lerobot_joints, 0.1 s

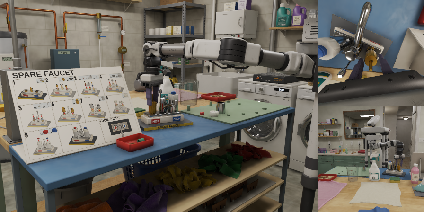R joints -80 100 95 70 79 89 -17, 686 441 970, 0 0 -100, -47 88 0, 43. Torso joints 650. Base. Camera -339 1082 1208, 82 -54 -21, -55 -84 1
{"j1.pos": -79.6, "j2.pos": 100.2, "j3.pos": 94.6, "j4.pos": 69.7, "j5.pos": 78.7, "j6.pos": 89.5, "j7.pos": -17.4, "grip.pos": 39, "t1.pos": 649.8, "forward.pos": 0.0, "left.pos": 0.0, "turn_left.pos": 0.0}

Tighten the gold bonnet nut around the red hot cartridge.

{"j1.pos": -79.4, "j2.pos": 100.6, "j3.pos": 95.2, "j4.pos": 69.6, "j5.pos": 78.2, "j6.pos": 89.3, "j7.pos": -27.4, "grip.pos": 2, "t1.pos": 649.8, "forward.pos": -0.1, "left.pos": 0.0, "turn_left.pos": 0.0}
